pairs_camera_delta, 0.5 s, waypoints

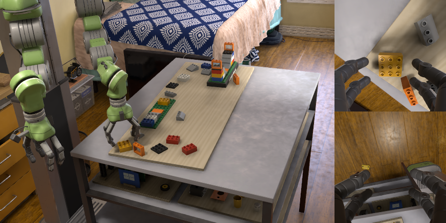R -374 150 1329, 7 87 48, -80 -23 55, 66, tips 18 -41 146, 18 41 146, -18 41 146, -18 -41 146. L -167 102 1640, 7 87 48, 95 -21 23, 72, tips 18 44 147, 18 -44 147, -18 -43 147, -18 43 147. Base. Camera 923, -7 -87 -48

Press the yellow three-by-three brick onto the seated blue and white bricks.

R: position x=+0 y=+0 z=+0 grip=+1 thumb thumb_x=+0 thumb_y=+0 thumb_z=+0 index index_x=+0 index_y=+0 index_z=+0 middle middle_x=+0 middle_y=+1 middle_z=+0 ring ring_x=+0 ring_y=-1 ring_z=+0 | L: position x=+2 y=+19 z=+11 rotation rx=-0.2 ry=+0.1 rz=+0.1 grip=-16 thumb thumb_x=+0 thumb_y=-10 thumb_z=+0 index index_x=+0 index_y=+10 index_z=+0 middle middle_x=+0 middle_y=+10 middle_z=+0 ring ring_x=+0 ring_y=-10 ring_z=+0 | base forward=+0 left=+0 turn_left=+0.0
